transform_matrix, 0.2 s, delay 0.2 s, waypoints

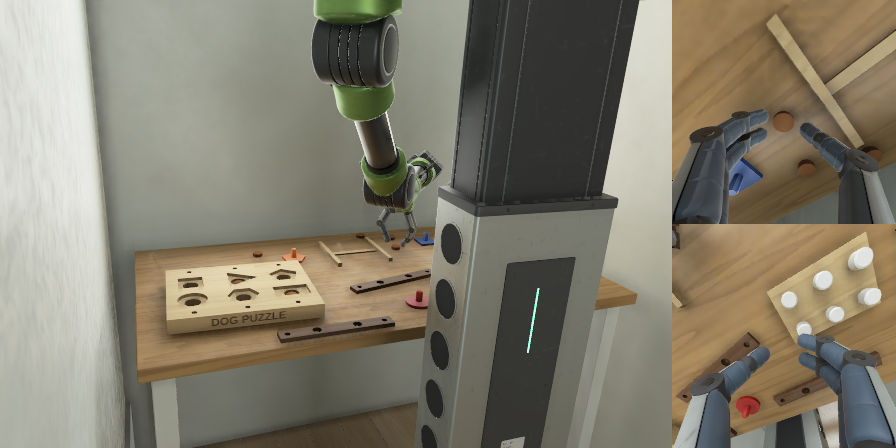R 381 -197 103, 0 0 -100, -36 -93 0, 30, tips 0 -24 145, 12 23 147, -12 23 147. L 580 -112 34, -1 0 -100, 68 74 0, 35, tips 0 26 146, 12 -25 147, -12 -26 147. Base. Camera -799 534 563, 90 -30 -31, -30 -95 4
right matrix: 0.932 -0.363 -0.004 0.381 -0.363 -0.932 0.002 -0.197 -0.004 -0.001 -1.000 0.103; gripper: 0.030; thumb: 0.000 -0.024 0.145; index: 0.012 0.023 0.147; middle: -0.012 0.023 0.147
left matrix: -0.735 0.678 -0.007 0.580 0.678 0.735 0.005 -0.112 0.008 -0.001 -1.000 0.034; gripper: 0.035; thumb: 0.000 0.026 0.146; index: 0.012 -0.025 0.147; middle: -0.012 -0.026 0.147
base: 0.000 0.000 0.000

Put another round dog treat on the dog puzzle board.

right matrix: 0.932 -0.363 -0.004 0.380 -0.363 -0.932 0.002 -0.196 -0.004 0.000 -1.000 0.103; gripper: 0.031; index: 0.012 0.024 0.146; middle: -0.012 0.023 0.146
left matrix: -0.735 0.678 -0.001 0.582 0.678 0.735 -0.002 -0.113 0.000 -0.002 -1.000 0.018; index: 0.012 -0.026 0.147
